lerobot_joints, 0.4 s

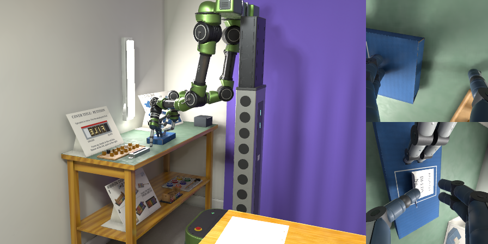R joints -30 -1 94 2 -98 21, 477 -23 85, 56 9 -82, 81 13 57, 27, tips 0 -19 144, 12 25 147, -12 25 147. L joints -21 7 79 -26 -98 -64, 471 100 34, 3 -19 -98, -10 98 -19, 126, tips 0 75 146, 12 -74 146, -12 -74 146. Torso joints 718. Base. Camera -692 2249 618, 40 -90 -19, -91 -41 1
{"right_j1.pos": -29.7, "right_j2.pos": -0.5, "right_j3.pos": 94.1, "right_j4.pos": 1.8, "right_j5.pos": -98.4, "right_j6.pos": 20.9, "right_grip.pos": 21, "right_thumb_x.pos": 0.0, "right_thumb_y.pos": -18.8, "right_thumb_z.pos": 143.6, "right_index_x.pos": 11.5, "right_index_y.pos": 25.4, "right_index_z.pos": 146.7, "right_middle_x.pos": -11.5, "right_middle_y.pos": 24.9, "right_middle_z.pos": 146.8, "left_j1.pos": -20.7, "left_j2.pos": 6.5, "left_j3.pos": 78.8, "left_j4.pos": -26.2, "left_j5.pos": -97.9, "left_j6.pos": -63.8, "left_grip.pos": 100, "left_thumb_x.pos": 0.0, "left_thumb_y.pos": 75.0, "left_thumb_z.pos": 145.6, "left_index_x.pos": 11.5, "left_index_y.pos": -74.4, "left_index_z.pos": 146.4, "left_middle_x.pos": -11.5, "left_middle_y.pos": -74.3, "left_middle_z.pos": 146.1, "t1.pos": 718.2, "forward.pos": 0.0, "left.pos": 0.0, "turn_left.pos": 0.0}

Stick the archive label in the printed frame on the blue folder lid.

{"right_j1.pos": -29.6, "right_j2.pos": -0.5, "right_j3.pos": 94.2, "right_j4.pos": 1.8, "right_j5.pos": -98.3, "right_j6.pos": 21.3, "right_grip.pos": 26, "right_thumb_x.pos": 0.0, "right_thumb_y.pos": -24.9, "right_thumb_z.pos": 145.5, "right_index_x.pos": 11.5, "right_index_y.pos": 26.2, "right_index_z.pos": 147.2, "right_middle_x.pos": -11.5, "right_middle_y.pos": 25.0, "right_middle_z.pos": 146.8, "left_j1.pos": -22.5, "left_j2.pos": 7.9, "left_j3.pos": 74.3, "left_j4.pos": -29.3, "left_j5.pos": -98.6, "left_j6.pos": -61.6, "left_grip.pos": 93, "left_thumb_x.pos": 0.0, "left_thumb_y.pos": 74.3, "left_thumb_z.pos": 145.5, "left_index_x.pos": 11.5, "left_index_y.pos": -53.9, "left_index_z.pos": 152.3, "left_middle_x.pos": -11.5, "left_middle_y.pos": -58.3, "left_middle_z.pos": 152.1, "t1.pos": 717.2, "forward.pos": -0.1, "left.pos": -0.1, "turn_left.pos": 0.0}
